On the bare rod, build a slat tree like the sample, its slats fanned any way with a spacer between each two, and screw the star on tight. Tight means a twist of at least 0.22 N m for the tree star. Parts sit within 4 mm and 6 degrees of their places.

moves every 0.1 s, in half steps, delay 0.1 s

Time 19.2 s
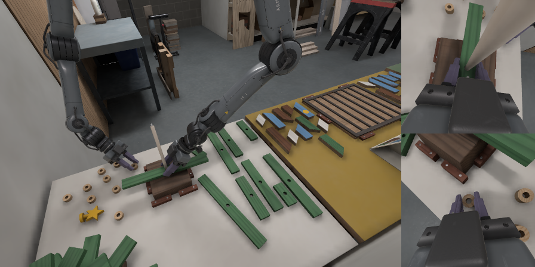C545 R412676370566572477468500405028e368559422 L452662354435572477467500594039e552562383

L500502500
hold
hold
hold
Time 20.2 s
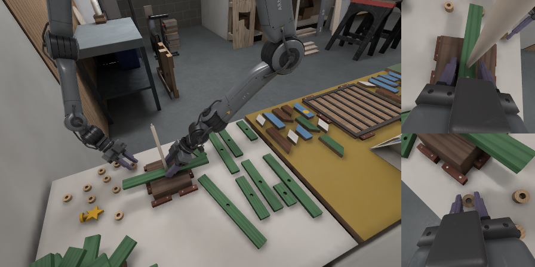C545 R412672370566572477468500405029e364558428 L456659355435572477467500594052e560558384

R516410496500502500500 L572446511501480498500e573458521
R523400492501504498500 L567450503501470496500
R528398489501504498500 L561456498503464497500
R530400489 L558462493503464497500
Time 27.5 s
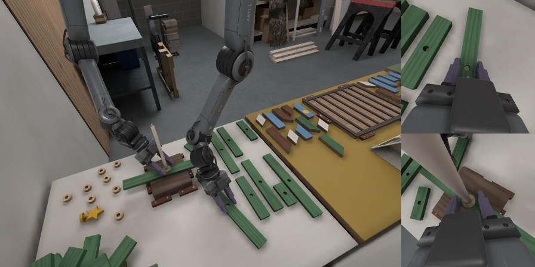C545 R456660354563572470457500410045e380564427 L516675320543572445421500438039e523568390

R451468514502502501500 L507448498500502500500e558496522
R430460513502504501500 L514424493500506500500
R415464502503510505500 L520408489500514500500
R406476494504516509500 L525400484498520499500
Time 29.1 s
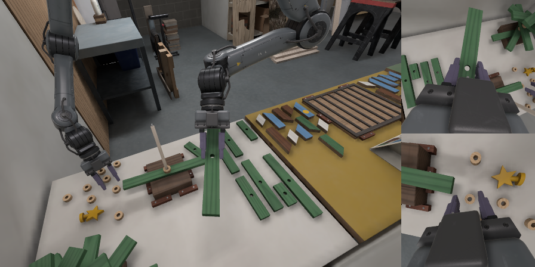C545 R400665340533587463424500434045e366559426 L496606330491572431401500513039e573549400

L411452547500536500500
L411452547499534502500
L411454547499532502500
L409458548500530500500e446530525
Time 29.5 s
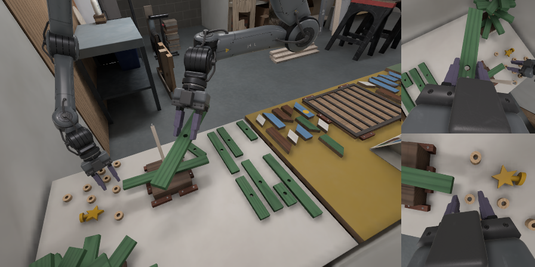C545 R400665341533587463424500434045e366559426 L477595340473572436408500539039e566554405

L411470547500526500500e438530525
L418482544500520500500e437526527
L434500536500512500500
L454516525
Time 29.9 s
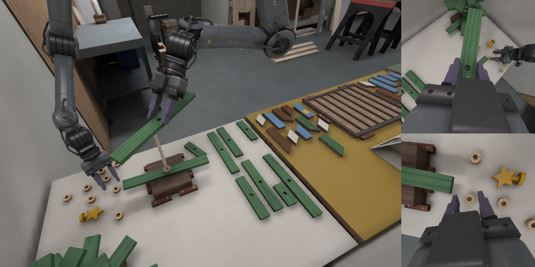C545 R400665341533587463424500434045e366559426 L458589350462572442416500554039e552559410

L474520514
L490516508
L499510502
L500504500
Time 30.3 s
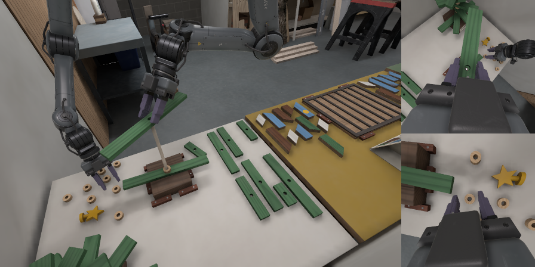C545 R400665341533587463424500434045e366559426 L453593353462572442416500555039e550560411

hold
hold
hold
L500502500
L500504500
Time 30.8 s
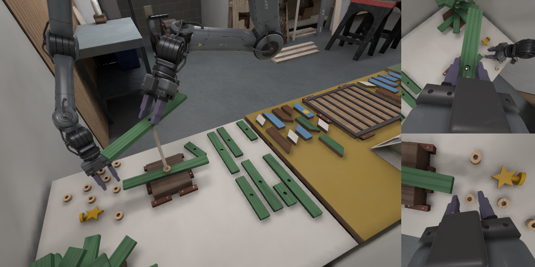C545 R400665341533587463425500434045e366559426 L453594353462572442416500555039e550560411

L500506500
L500510500
L500510500
L500510500
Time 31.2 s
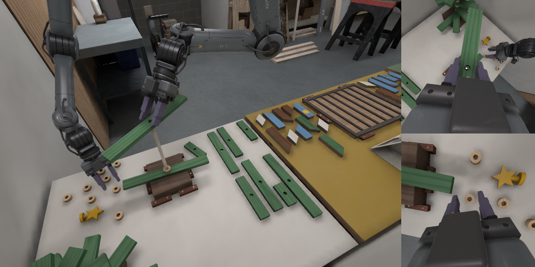C545 R400665341533587463424500434045e366559426 L453596353462572442416500555039e551560410

L500510500
L500512500
hold
hold
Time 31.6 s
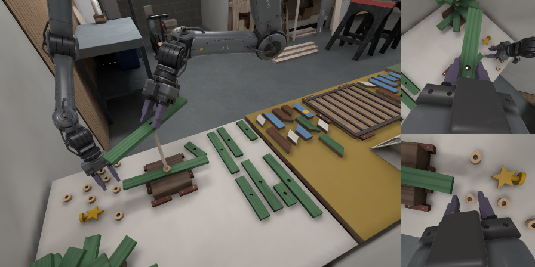C545 R400665341533587463424500434045e366559426 L453598353462572442416500555039e551560410

R500502500498500499500 L500502500500502500500
R501508498495500497500 L500510500500506500500
R502516499492500492500 L499520502500512500500
R502522499485500488500 L498538501499520502500
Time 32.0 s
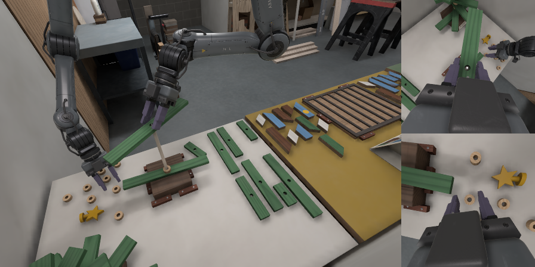C545 R400667340535584460425500434045e367559425 L453600353459572444419500559039e555559407

R501524498481500485500 L498554501499528502500
R500524500483500485500 L498564501500534500500
R501520498485500488500 L498568501500536500500
R499518502490500491500 L499568502502536501500
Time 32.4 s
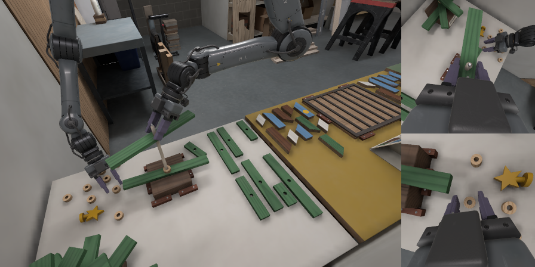C545 R400672340544574449425500434045e371561422 L452614353447572454435501576039e566555393

R499518502495500495500 L499568502502536501500
R498516499 L498568501500536500500
R500514500500500500460 L498568501500538500500e502494445
R498508499500500500460 L499566502502538501500
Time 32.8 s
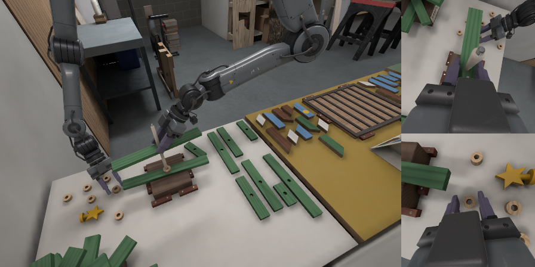C545 R400675340546572448425500434045e373561418 L452629354437572471458501591039e568553382

R499504498500500500460 L499566502502536501500
R500502500 L499566504500536500500
R501500502500500500466 L498566501500536500500
L498560501500532500500
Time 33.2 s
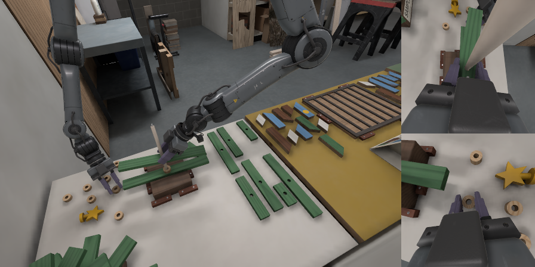C545 R400676340546572447425500434030e374562417 L452644354431572489485500599039e564554373

L499552502500528500500
L499542502500522500500
L500532500500518500500
L499522502500512500500
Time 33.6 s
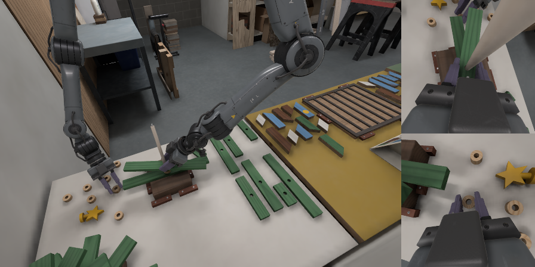C545 R400676340546572447425500434030e374562417 L452654354430572502503500600039e558556367

L500514500500508500513
hold
hold
L499500502
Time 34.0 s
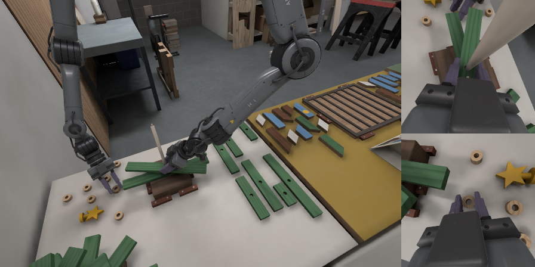C545 R400676340546572447425500434030e374562417 L452656354430572504506500600052e556557366

hold
hold
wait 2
R500488500 L515488500
R500470500 L535476499
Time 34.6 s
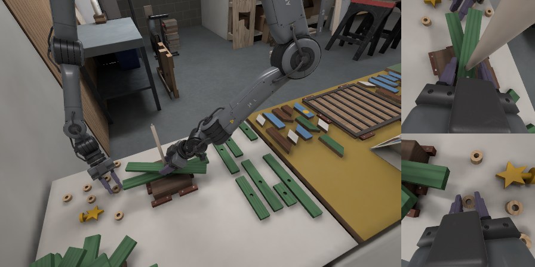C545 R400676340546572447425500434030e373561419 L452656355430572504506500600052e558556366

R504446501500498500500 L566470499501494498500
R506422502500496500500 L587468500501488498500
R512404503500494500500 L592476504501478498500e576454524
R517396505500490500500 L589486501501466498500e565458534
